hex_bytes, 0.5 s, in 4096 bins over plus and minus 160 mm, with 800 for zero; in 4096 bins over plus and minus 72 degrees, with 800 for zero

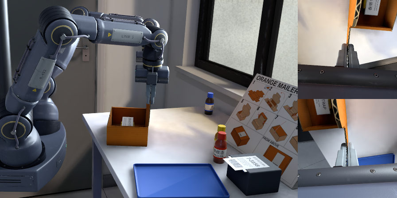R 22 335 1149, -1 99 14, 100 0 2, 2. L 14 332 1451, 0 99 -14, -100 0 -3, 2. Base. Camera 1328, 1 28 96, 100 -5 0

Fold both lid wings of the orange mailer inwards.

84E6D681077080CB23FFF84F92C8158918014DBFFF800800800
